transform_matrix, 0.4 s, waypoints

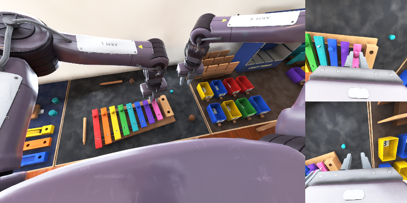R 485 -261 862, 0 0 -100, -10 -100 0, 30. L 428 -79 840, -1 0 -100, 14 -99 -1, 17. Base. Camera 121 -16 1370, 48 -9 -87, -19 -98 0
right matrix: 0.995 -0.099 -0.001 0.485 -0.099 -0.995 0.003 -0.261 -0.001 -0.003 -1.000 0.862; gripper: 0.030
left matrix: 0.990 0.139 -0.008 0.428 0.139 -0.990 0.004 -0.079 -0.008 -0.005 -1.000 0.840; gripper: 0.017
base: 0.000 0.000 0.000

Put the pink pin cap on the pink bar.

right matrix: 0.995 -0.098 -0.001 0.485 -0.098 -0.995 0.002 -0.260 -0.001 -0.001 -1.000 0.862
left matrix: 0.990 0.139 -0.008 0.426 0.139 -0.990 -0.001 -0.085 -0.008 0.000 -1.000 0.838; gripper: 0.000
